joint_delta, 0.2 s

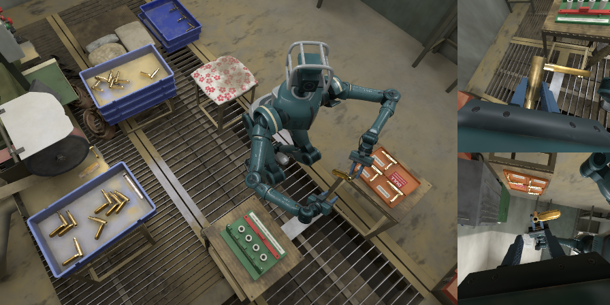R joints 68 42 -50 72 -47 84 87, 532 -152 837, -11 93 -34, -90 -24 -37, 44. L joints 97 48 -95 116 -101 46 -8, 495 66 771, 43 -54 -72, -90 -26 -35, 27. Torso joints 129. Base. Camera 720 -884 2259, -40 26 -88, 51 86 2

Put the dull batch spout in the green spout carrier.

R568451388462548506590500 L499502501501501498499474 T501 B500500500
